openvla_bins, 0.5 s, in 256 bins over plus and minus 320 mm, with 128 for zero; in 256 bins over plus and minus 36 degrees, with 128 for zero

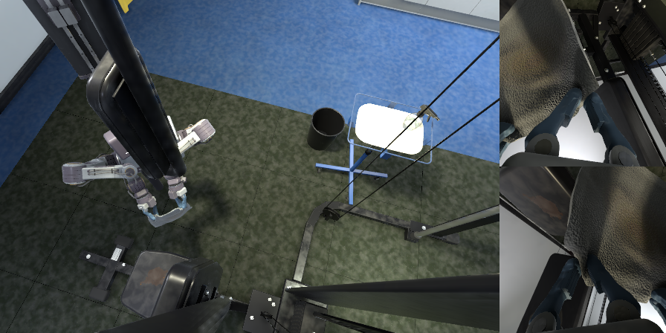R -452 235 1344, 31 86 39, 44 -50 75, 4. L -324 187 1369, 20 91 37, 87 1 -50, 4. Base. Camera 1526, 3 -40 -92

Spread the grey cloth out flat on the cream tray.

128 128 128 128 128 128 20 128 128 128 128 128 128 22 105 176 134
